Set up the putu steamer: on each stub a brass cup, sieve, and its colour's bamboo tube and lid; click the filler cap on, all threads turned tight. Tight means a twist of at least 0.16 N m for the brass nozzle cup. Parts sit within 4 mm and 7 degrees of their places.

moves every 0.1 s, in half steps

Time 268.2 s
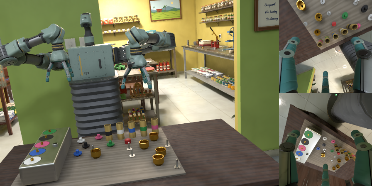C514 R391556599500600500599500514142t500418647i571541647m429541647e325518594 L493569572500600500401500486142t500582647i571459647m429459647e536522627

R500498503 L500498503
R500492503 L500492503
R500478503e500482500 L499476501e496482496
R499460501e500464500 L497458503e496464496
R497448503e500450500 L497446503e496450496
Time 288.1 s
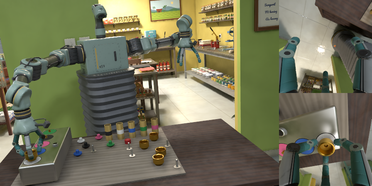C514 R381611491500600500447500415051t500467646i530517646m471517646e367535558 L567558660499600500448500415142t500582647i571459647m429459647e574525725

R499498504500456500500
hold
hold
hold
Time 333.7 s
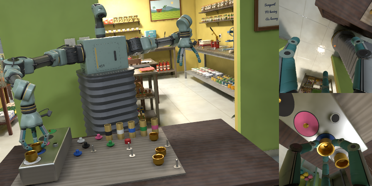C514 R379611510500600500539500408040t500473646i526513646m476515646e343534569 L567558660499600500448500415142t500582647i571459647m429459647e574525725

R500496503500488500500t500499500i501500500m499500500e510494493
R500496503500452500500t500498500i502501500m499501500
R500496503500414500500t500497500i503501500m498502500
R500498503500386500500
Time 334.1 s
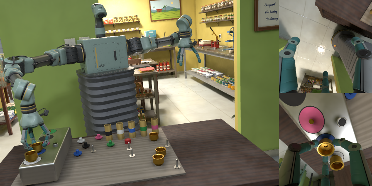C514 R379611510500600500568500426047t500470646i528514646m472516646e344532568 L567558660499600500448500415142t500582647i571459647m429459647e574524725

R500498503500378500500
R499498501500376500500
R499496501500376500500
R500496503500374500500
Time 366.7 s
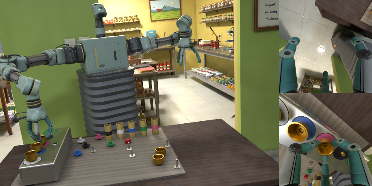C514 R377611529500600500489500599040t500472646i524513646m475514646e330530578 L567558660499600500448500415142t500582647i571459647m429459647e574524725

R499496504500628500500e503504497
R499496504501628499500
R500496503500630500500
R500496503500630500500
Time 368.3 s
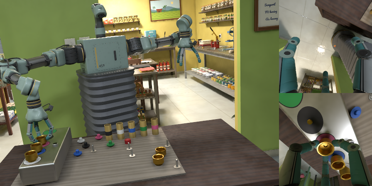C514 R377611529500600501556500417040t500472646i524514646m475514646e330535579 L567558660499600500448500415142t500582647i571459647m429459647e574524725

hold
R500496503499496499500t500511496i486493494m515491493
R500496503499486499500t500504499i495498499m505497499
R500496503500450500500t500499500i501500500m500501500
R499496501500410500500t500498500i502501500m499501500e505490494
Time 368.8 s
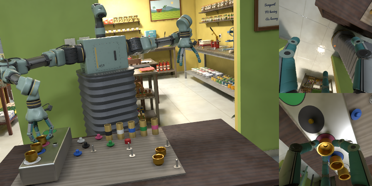C514 R377611529500600500565500424042t500471646i525515646m474514647e329535579 L567558660499600500448500415142t500582647i571459647m429459647e574524725

R499496501500380500500t500497500i503501500m498502500
R499496501500370500500t500497500i503501500
R500498503500366500500m498502500
R500498503500366500500
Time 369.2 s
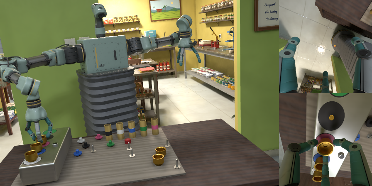C514 R377611529500600501599500489048t500468646i528516646m472516647e330533579 L567558660499600500448500415142t500582647i571459647m429459647e574524725

R499498501500366500500t500499500i501501500
R499498501499366499500t500499500e504490496
R499498501499366499500t500499500
R500496503500366500500t500499500
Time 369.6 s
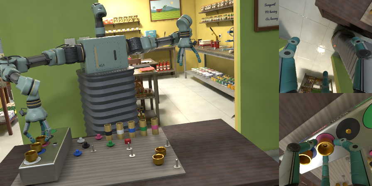C514 R377611529500600500582500557051t500467646i529517646m471517647e330532578 L567558660499600500448500415142t500582647i571459647m429459647e574524725

R500498503500368500500
R500498503500368500500
R499498501499368499500
R499496501499366499500e504488496 Le501500496
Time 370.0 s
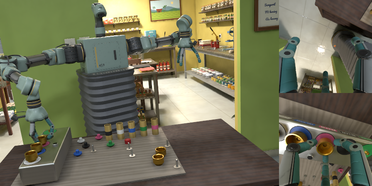C514 R377611529500600501515500599051t500466646i529517646m471517647e330531578 L567558660499600500448500415142t500582647i571459647m429459647e574524725

R499496501500366500500
R500496503499366501500
R500498503500366500500
R499498501500366500500
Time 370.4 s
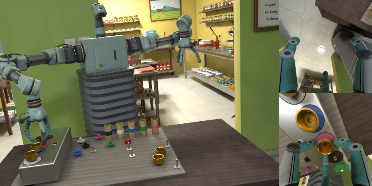C514 R377611529500600500431500572051t500466646i529517646m471517647e331529578 L567558660499600500448500415142t500582647i571459647m429459647e574524725

R499498501500366500500
R499498501499374499500
R500498503499412499500
R499498501500456500500
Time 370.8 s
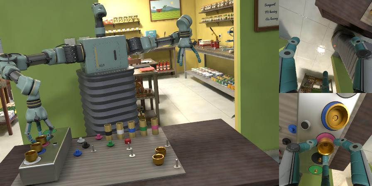C514 R377611529500600500400500506051t500466646i529517646m471517647e331528578 L567558660499600500448500415142t500582647i571459647m429459647e574524725

R499496501
hold
hold
R499498501500504500500t500504500i497498500m504497499
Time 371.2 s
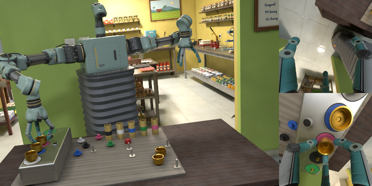C514 R377611529500600500400500501051t500466646i529517646m471517647e331528578 L567558660499600500448500415142t500582647i571459647m429459647e574524725

R499498501500514500500i496498500m505497499
R500498503500548500500t500504500i496498500m505497500e504496496 Le501500496
R500498503500584500500t500501500i499500500m501500500
R500498503500610500500t500506498i492496497m507496497
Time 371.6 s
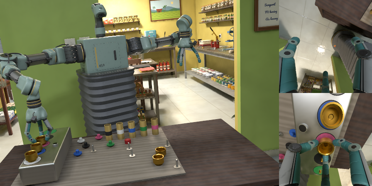C514 R377611529500600500406500533044t500470646i527515647m475515647e331528578 L567558660499600500448500415142t500582647i571459647m429459647e574524725

R499498501500620500500t500512496i484491494m514491494
R499498501500622500500t500516494i479488490m519488491
R499496501500622500500i480489491
R499496501500622500500
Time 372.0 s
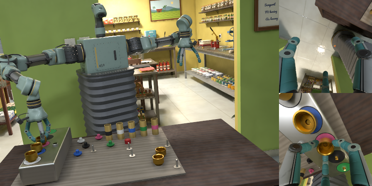C514 R377611529500600500453500588040t500471646i525514646m476513646e331530578 L567558660499600500448500415142t500582647i571459647m429459647e574524725

R499496501500624500500
R499496501500624500500e503504497
R497496503500624500500
R497496503500622500500
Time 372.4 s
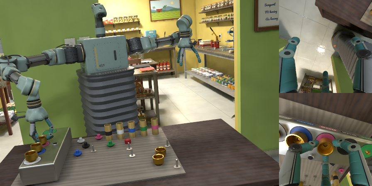C514 R377611529500600500526500597040t500472646i525513646m477514646e330531578 L567558660499600500448500415142t500582647i571459647m429459647e574524725

R497496503500624500500
R497496503500624500500
R497496503501624501500i479493491m516487492
R500496503500624500500i477498491m513481491e504502496
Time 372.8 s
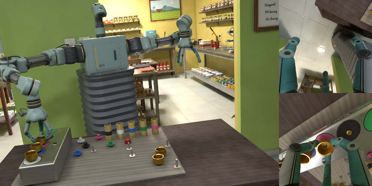C514 R377611529500600500584500554040t500472646i526507645m480521645e330532579 L567558660499600500448500415142t500582647i571459647m429459647e574524725

R499496501500626500500i477502492m511477491
R500496503500626500500i478503493m510475491
R500496497500618500500i480506494m507472491
R498498496500584500500i482503494m506469491
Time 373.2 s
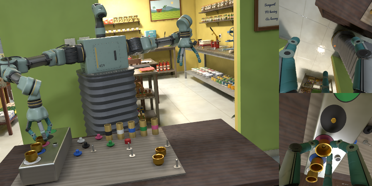C514 R378611530500600501599500485037t500470646i518513644m485523644e330533579 L568558660499600500448499415142t500582647i571459647m429459647e574524725

Rt500516494i487501496
Ri493496497m501470493
R489496498499508499500
Ri493496497m498471494
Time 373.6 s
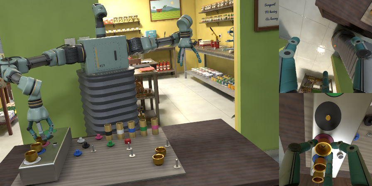C514 R378611530500600501597500475037t500468647i517514644m489523644e330534578 L568559660499600500448500415142t500582647i571459647m429459647e574524725

R489498498
Rt500514495i495496498m499478496
R489498498500508500500t500505499i498499500m501495499
R489494498500510500500t500499500i500501500m499500500
R490478499499504499500t500498500i501501500m497500500
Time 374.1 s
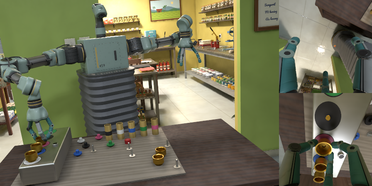C514 R378611530500600501596500473040t500468647i519515645m489526644e330534578 L568559660499600500448500415142t500582647i571459647m429459647e574524725

R496462499497494500500t500496500i502501499m496499500
R519450506497478500500t500495500i502501499m496499500
R547452517500466500500t500497500i507502501m488498502
R584470527500456500500t500499500i508502502m487497502
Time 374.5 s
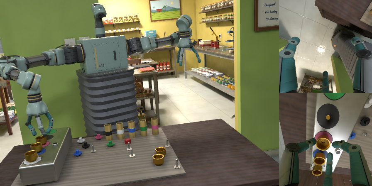C514 R380604530500600500598500482047t500463647i523517644m483524644e330531578 L567558660499600500448500415142t500582647i571459647m429459647e574524725

R612490533500450500500t500501500i507501502m488496502e558494453
R626508535500446500500i505500501m493496501e573498445
R629518538500446500500m496497501
R627526539500446500500m497498500
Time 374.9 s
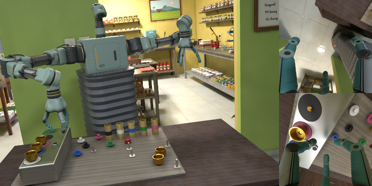C514 R401604536500600500599500513055t500464647i530518646m471519646e341531570 L567558660499600500448500415142t500582647i571459647m429459647e574524725

R625534539500446500500m498499500
R619546537500446500500
R610556534501446499500
R587566527501446499500
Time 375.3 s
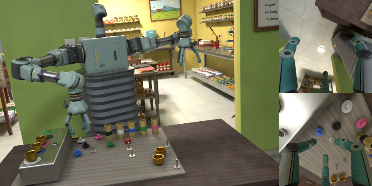C514 R423612542499600500589501545055t500464647i531518646m469518646e358535562 L567558660499600500448500415142t500582647i571459647m429459647e574524725

R562570519500448497500
R531560510499458499500
R513546507499470499500
R500524503
